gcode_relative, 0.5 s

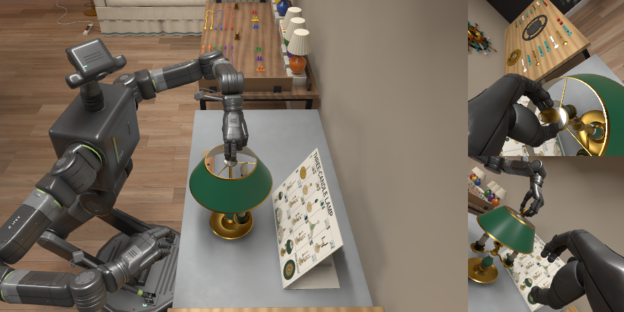R 332 -373 341, 35 54 -76, 41 64 65, 49, tips 15 15 124, 24 79 125, 6 78 125, -10 40 66, -22 39 60. L 455 -18 375, 1 1 -100, -23 97 1, 26, tips 15 -26 125, 24 -67 125, 6 -68 125, -10 -42 56, -22 -41 51. Base. Camera 612 -890 1197, -12 72 -69, 99 16 0

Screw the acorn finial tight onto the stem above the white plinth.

T1 G91 G1 X-0.6 Y-0.3 Z0.1
T2 G91 G1 X-0.4 Y-2.2 Z0.0 A-0.4 B0.0 C53.0 S27.1
T2 M100 (index) 0.0 -2.1 0.1
T2 M100 (ring) 0.1 1.0 5.0
T2 M100 (little) -0.2 -0.1 3.2
